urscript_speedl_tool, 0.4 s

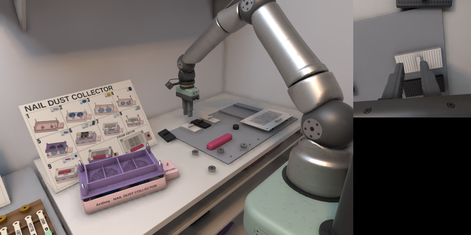R 32 392 971, 0 100 -1, -57 1 82, 22. Base. Camera 492, -2 39 92, 100 5 0

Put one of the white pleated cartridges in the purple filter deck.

speedl(in_tool([-0.054, 0.022, 0.075, -0.01, -0.01, -0.21]), a=5)
rq_move(203)
set_base([0.000, 0.000, 0.000])
